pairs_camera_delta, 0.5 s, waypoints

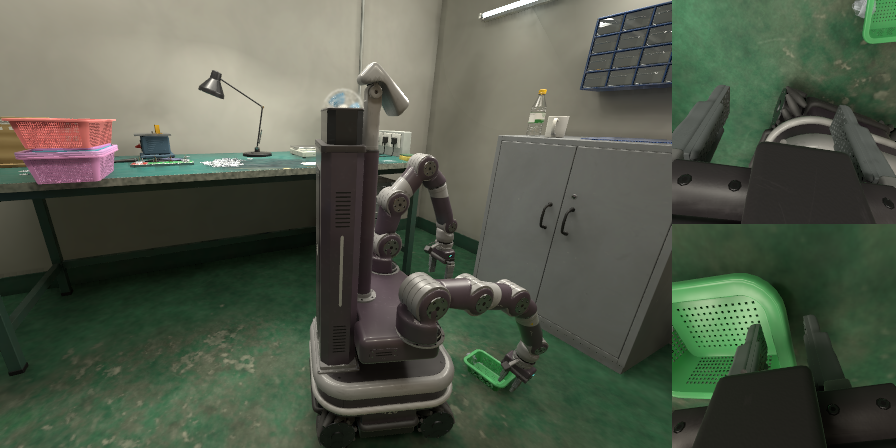R 648 600 1154, -14 87 47, 55 47 -69, 36. L 437 214 1291, -2 95 32, 32 31 -90, 94. Base. Camera 963, 2 -95 -32

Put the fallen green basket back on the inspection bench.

R: position x=+0 y=+0 z=+0 grip=-5 | L: position x=-1 y=+0 z=+0 rotation rx=+0.0 ry=+0.4 rz=+0.3 grip=+1 | base forward=+0 left=+0 turn_left=+0.0
